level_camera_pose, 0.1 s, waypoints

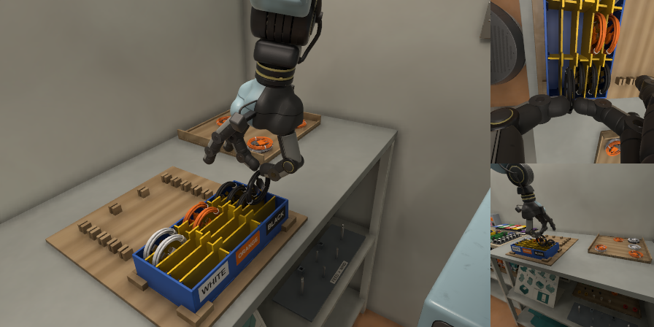R 8 328 561, -16 98 12, -79 -20 59, 4, tips 0 -15 158, 30 95 176, 0 12 161, -30 95 176. Base. Camera 1339, -3 49 87, 100 5 0
R502582390484598512421480559004t500500500i500500500m500500500r500500500 B500500500

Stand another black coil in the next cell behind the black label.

R501587391482597513421478558000t500507496i500501499m500489494r500501500
